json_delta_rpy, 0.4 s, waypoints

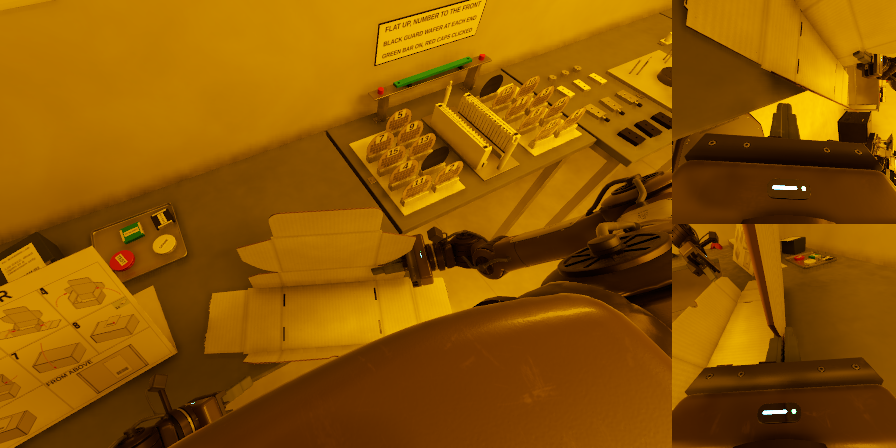R 372 -281 71, 39 87 -30, 91 -41 -1, 2. L 291 81 40, 25 -76 -60, -29 -65 71, 0. Base. Camera 116 -35 779, 49 -26 -83, -47 -88 0

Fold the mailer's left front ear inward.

{"right": {"position": {"x": 0.0, "y": 0.1, "z": 0.3}, "rotation": {"roll": -0.4, "pitch": 0.0, "yaw": -0.1}, "grip": 0.00}, "left": {"position": {"x": 0.6, "y": 0.3, "z": 0.0}, "rotation": {"roll": 0.2, "pitch": 0.7, "yaw": 0.3}}, "base": {"forward": -0.2, "left": -0.2, "turn_left": 0.0}}
